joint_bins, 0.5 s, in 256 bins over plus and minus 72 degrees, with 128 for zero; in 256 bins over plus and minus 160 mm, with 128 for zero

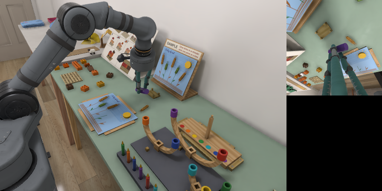R joints -62 64 39 71 -6 76 -35, 603 192 813, 10 24 -97, 9 -97 -23, 28. Torso joints 572. Base. Camera 179 -456 1276, 47 69 -55, 83 -56 1

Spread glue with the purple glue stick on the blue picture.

84 134 114 159 57 118 188 41 128 128 128 128
